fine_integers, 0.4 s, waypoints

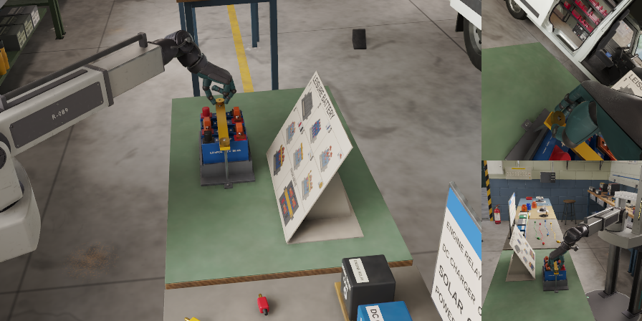R 757 264 144, 0 1 -100, 96 -28 -1, 21, tips 14 29 122, 24 65 123, 6 64 122, -8 28 64, -17 30 57. Base. Camera 81 -1218 949, 38 76 -54, 88 -47 -5
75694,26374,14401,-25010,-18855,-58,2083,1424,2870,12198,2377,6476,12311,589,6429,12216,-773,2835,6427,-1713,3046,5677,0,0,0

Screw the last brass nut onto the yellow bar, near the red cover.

76238,26054,14213,-26169,-17415,-21,2400,1442,2678,12153,2377,6576,12311,590,6647,12229,-761,2832,6357,-1617,3039,5807,-2,-3,1
